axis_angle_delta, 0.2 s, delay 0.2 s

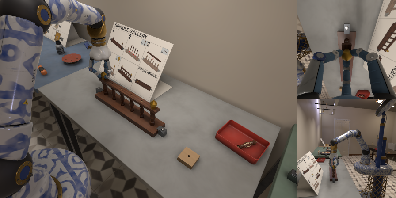R 507 308 139, 0 -1 -100, 91 -40 1, 20, tips 0 -18 145, 16 10 146, -14 8 146. Base. Camera 128 -357 616, 55 54 -64, 72 -70 3

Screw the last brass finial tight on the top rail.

position: -0.1 0.1 0.1; rotation: 0.01 -0.01 -1.00 55.9; gripper: 0.5; thumb: 0.0 2.1 -1.2; index: -2.8 -1.7 -2.1; middle: 2.9 -1.5 -2.2
base: 0.0 0.0 0.0
